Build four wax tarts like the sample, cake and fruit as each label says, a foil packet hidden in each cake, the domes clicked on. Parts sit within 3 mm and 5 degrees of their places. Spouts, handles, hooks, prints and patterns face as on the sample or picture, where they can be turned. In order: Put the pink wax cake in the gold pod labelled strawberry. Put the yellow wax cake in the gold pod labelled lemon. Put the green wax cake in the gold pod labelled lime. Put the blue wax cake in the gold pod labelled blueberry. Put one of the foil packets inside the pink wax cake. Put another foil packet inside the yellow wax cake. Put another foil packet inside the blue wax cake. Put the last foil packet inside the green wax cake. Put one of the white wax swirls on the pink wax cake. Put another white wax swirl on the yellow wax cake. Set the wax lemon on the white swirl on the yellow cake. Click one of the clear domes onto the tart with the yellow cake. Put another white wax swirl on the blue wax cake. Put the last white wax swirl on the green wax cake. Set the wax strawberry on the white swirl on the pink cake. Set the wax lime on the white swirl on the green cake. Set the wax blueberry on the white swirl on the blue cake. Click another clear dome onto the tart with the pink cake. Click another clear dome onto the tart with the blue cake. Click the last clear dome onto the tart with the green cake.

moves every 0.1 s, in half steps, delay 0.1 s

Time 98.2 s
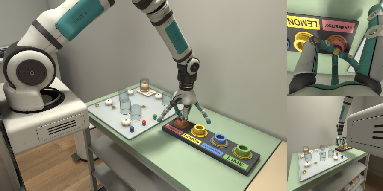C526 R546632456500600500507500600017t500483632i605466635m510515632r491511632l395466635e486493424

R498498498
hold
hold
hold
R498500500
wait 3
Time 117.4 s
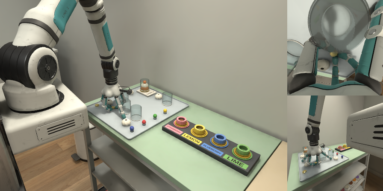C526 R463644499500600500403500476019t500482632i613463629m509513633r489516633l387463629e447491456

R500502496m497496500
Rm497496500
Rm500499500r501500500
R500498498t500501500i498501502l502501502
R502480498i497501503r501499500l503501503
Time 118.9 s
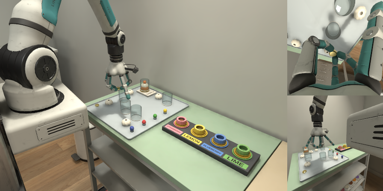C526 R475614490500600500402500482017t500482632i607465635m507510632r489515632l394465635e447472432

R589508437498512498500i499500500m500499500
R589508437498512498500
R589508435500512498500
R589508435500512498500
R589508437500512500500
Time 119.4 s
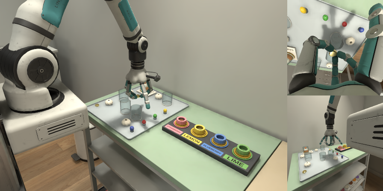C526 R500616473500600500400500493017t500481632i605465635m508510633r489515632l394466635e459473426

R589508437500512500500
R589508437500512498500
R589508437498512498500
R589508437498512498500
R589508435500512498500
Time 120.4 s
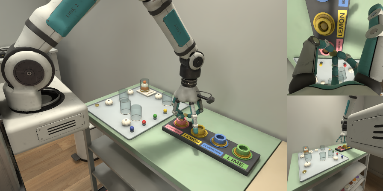C526 R547622441499600500401499515017t500481632i605465635m508510633r489515632l394466635e483485415

R587512437498512498500
R585514439500512498500
R577518445500512498500
R562522455500508498500
R536526474500504500500
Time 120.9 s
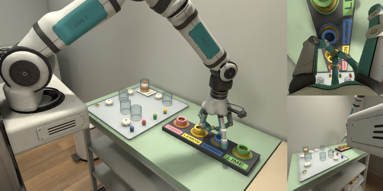C526 R572627423500600500404500526017t500481632i605465635m508510633r489515632l394466635e497499406

R512528490
R502518498
hold
R498496500500500498500
hold
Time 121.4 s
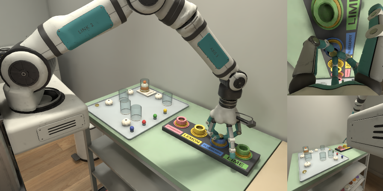C526 R576632421499600500404499527017t500481632i605465635m508510633r489515632l394466635e500503406

hold
Rt500502499r500499500
hold
hold
hold
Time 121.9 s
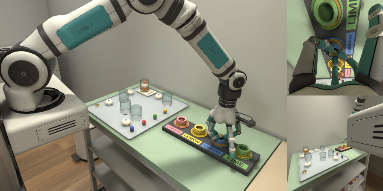C526 R575632421500600500404500527017t500482632i605465635m508510633r489515633l394466635e499503406

R498500500
hold
hold
R500498500
hold
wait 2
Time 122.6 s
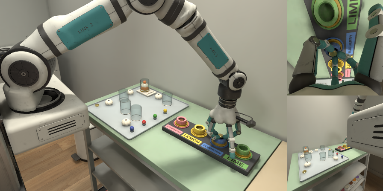C526 R576632421500600500404500527017t500482632i605465635m508510633r489515633l394466635e500503406

hold
R496498500m499500499r501498499
hold
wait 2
Rt500501499r501499499
Rt500499500r500501500
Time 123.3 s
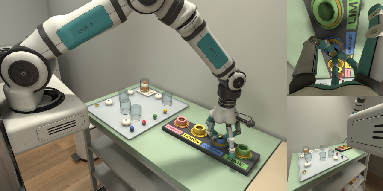C526 R575632422500600500404500527017t500482632i605465635m507510632r489515633l394466635e500503406

Rm500501500
Rt500499500m501501500r499501500
Rt500499500r499501500
Rt500498500m502502500r499501500
Rt500495500i501500499m504505500r497504500l499500499
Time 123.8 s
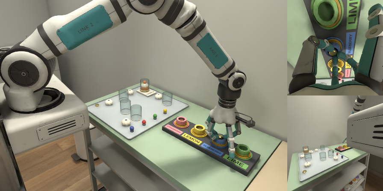C526 R575632422500600500404500527019t500481632i605465635m508511632r488516633l394466635e500503406

Rt500496500i504499497m506508500r498503500l496499497
Ri505499497l495498496
hold
Ri504499497l496499497
hold
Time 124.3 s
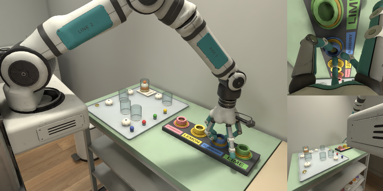C526 R575632422500600500404500527031t500476632i611464631m514519632r486519633l389464631e500503406

R498492500
R498480500
R498470500
R498462498
R498462498
R498468500
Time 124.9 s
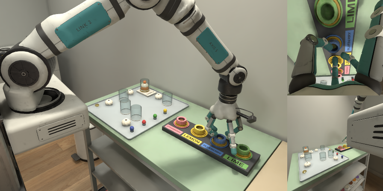C526 R575626422500600500404500527031t500476632i613463629m514519632r486519633l387464629e498499406

R498480500
hold
hold
hold
R482492510500496500500
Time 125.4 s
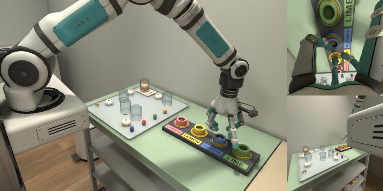C526 R575622422500600500404500527031t500476632i613463629m514519632r486519633l387464629e496497405

R462488522500492500500
R442488535500486498500
R426492545500480498500
R415494551500476500500
R409496555500476502500
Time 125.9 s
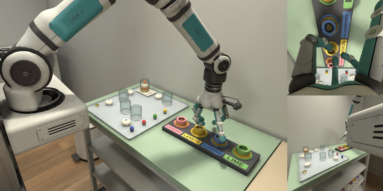C526 R559620432501600500401501512031t500476632i613463629m514519632r486519633l387464629e487488410

R407498557500476502500
R409500555500476500500
R409500555500476500500
R409500555500476502500
R409502555502476502500
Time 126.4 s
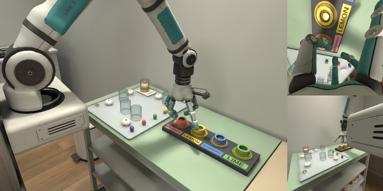C526 R534620448500600499401500489031t500476632i613463629m514519632r486519633l387464629e476480418

R409502553502476500500
R409502553500476500500
R409502555500476502500
R409502555502476502500
R409502553502476500500
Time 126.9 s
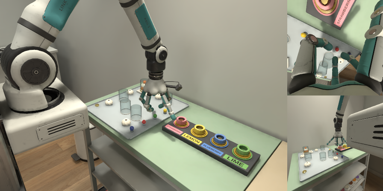C526 R512621462500600499405500469031t500476632i613463629m514519632r486519633l387464629e466476424

R409502553500476500500
R409502553500476502500
R411502555502478502500
R409502553502476502500
R409502553502476502500
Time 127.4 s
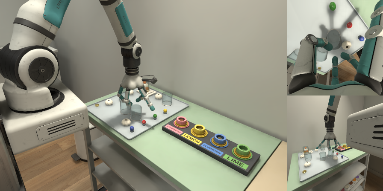C526 R484623479501600500416500446031t500476632i613463629m514519632r486519633l387464629e453474433

R411502555502476500500
R411502555500476500500
R409502553500476502500
R409502553502476502500
R411502553502476502500
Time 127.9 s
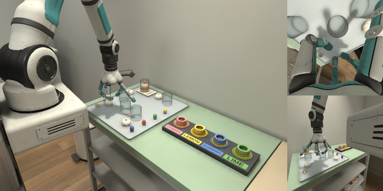C526 R460624494501600500430500428032t500476632i613463629m514519632r486519633l387464629e441476441

R411502553500476502500
R415506551500478502500
R438524535502484500500
R466540518502492500500
R488544506
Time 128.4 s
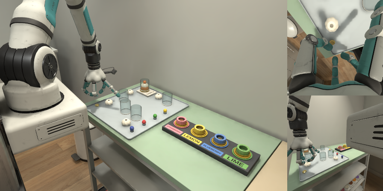C526 R441629506501600500443500418031t500476632i613463629m514519632r486519633l387464629e433481450

R498536500
R500520498
hold
hold
hold
R500498496500498500500
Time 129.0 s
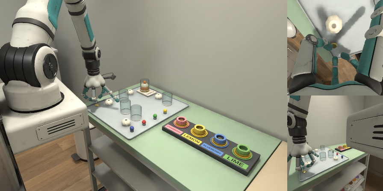C526 R441634506500600500443500418031t500476632i613463629m514519632r486519633l387464629e433485453

hold
R500510498
R500522498
R500534498
R500538496
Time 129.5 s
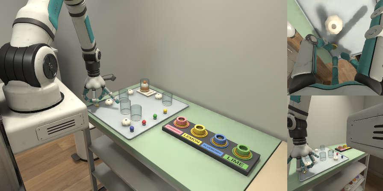C526 R441637506500600500444500417031t500476632i613463629m514519632r486519633l387464629e433486455

R500532498
R500522498
R500510496
hold
hold
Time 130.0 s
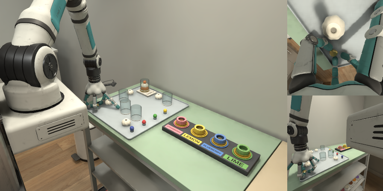C526 R441644506500600500444500417031t500476632i613463629m514519632r486519632l387464629e434491459

Rt500503501m498498501r502498501
Rt500505501m498496501r503497501
hold
R500504498t500505500m497496500r503496500
Rt500505500m497496500r503496500
Rm497496500r503496500
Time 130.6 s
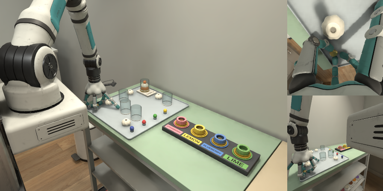C526 R441644506500600500444500417024t500481633i613463629m512516633r488517633l387464629e434491459

Rt500499500m497496500r500499500
Rm497496500
Rm497496500r499500500
Rm497496500
Rm497496500
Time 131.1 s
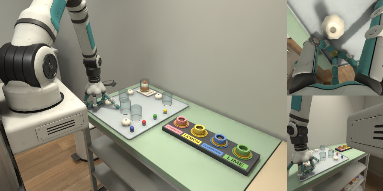C526 R441644506500600500444500417018t500482632i613463629m508511632r488515632l387464629e434491459

Rt500501500i499500501m500500499r501500500l501500501
R500490500i498501502l502501502
R500470500i497501502m501501500l503501502
R500442498i497501502r501499499l503501502
R504418494500502500500t500501499i497501502l503501502
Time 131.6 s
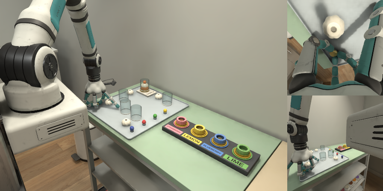C526 R441640507500600500444500417018t500482633i610464632m508511632r489516632l390465632e433487456

R512408490500506500500i497501503m499499500l503501503
R522410484500510500500
R538432472500518500500i497501502l503501502
R556466459500526502500
R570490451500532502500i499500500
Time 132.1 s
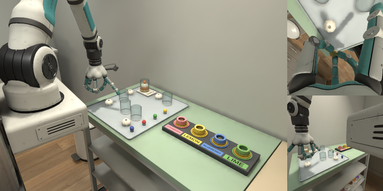C526 R447619502500600500435500424018t500482632i606466635m508511633r489515632l394466635e436475441

R577500447500534500500
R579502447498534498500
R579502447498536498500
R579502445500536498500
R579502445500536500500
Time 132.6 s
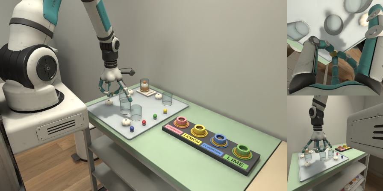C526 R466620489500600500416500446018t500482632i605466635m508511633r489515632l395466635e444473436

R579500445500536500500
R579500445500534498500r500498500
R577502445500534498500
R577502445498536498500
R579502447498536498500
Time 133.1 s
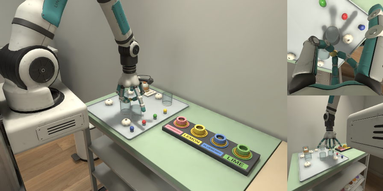C526 R490621473500600500402500481018t500482632i605466635m508511633r488515633l395466635e456473428

R579502447500536500500
R579502445500536500500
R579500445500534498500
R579500445500534498500
R579502445500536500500
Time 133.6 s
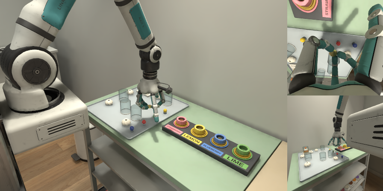C526 R512621459500600501401500515017t500482632i605466635m508511633r488515633l395466635e467476422

R579502445498536500500
R579502447498536498500
R579502447500536498500
R577502445500534498500
R577502445500534498500
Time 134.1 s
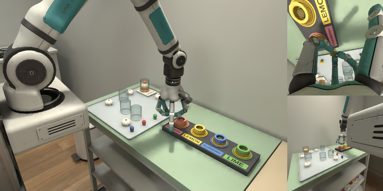C526 R534622444500600500412499547017t500482632i605466635m508511633r488515633l395466635e478481416

R577502447500536500500
R579502447498536500500
R579504447498536500500
R579504447500536498500
R577504447500536498500
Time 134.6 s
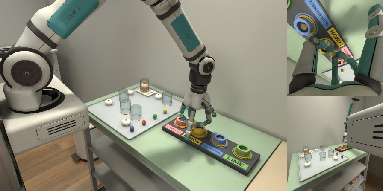C526 R554623431499600500430500572017t500482632i605466635m508511633r488515633l395466635e487487410

R577504447500534498500
R577504447500534498500
R579506447500536500500
R579508447500536500500
R573512449500534498500
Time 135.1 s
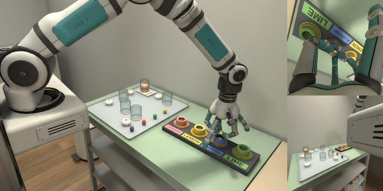C526 R578625415499600500462499592017t500482632i605466635m508511633r488515633l395466635e500502402

R564514455498530498500
R546518466498522498500
R522526484500510498500m501499499r501499499
R506522496
R498510500500500500500
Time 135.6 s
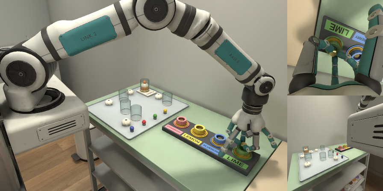C526 R591630407500600500481500598017t500482632i605466635m508511633r488515633l395466635e505512399

R498498500
hold
R498498500500500498500
hold
hold
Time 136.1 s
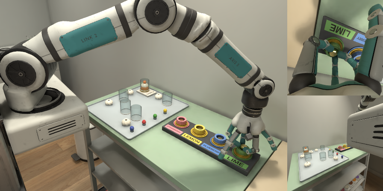C526 R591632406500600500481500598017t500482632i605466635m509510632r489515633l395466635e506513398

R498496500
Rt500499500r500499500
Rm500501500r500501500
Rt500499500m501501500r499501500
Rt500499500m501502500r499502500
Rt500498500
Rt500495500i501500499m504505500r497504500l499500499
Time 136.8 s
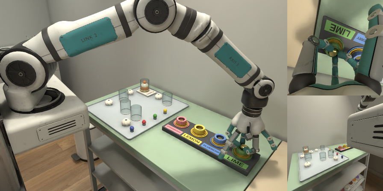C526 R591632406500600500481500598020t500480632i605466635m510512632r488516633l395466635e506513398

Rt500497500i504499497m504507500r498503500l496498497
Rt500498500i505498496l495498496
Rm502504501
Ri504499497l496499497
hold
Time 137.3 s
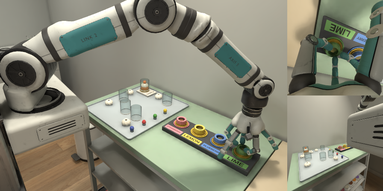C526 R591632406500600500481500598031t500477632i610464631m514518632r486519633l390464631e506513398

R498490500
R498474500i501500499l499500499
R498462498
R498460498
R498470500
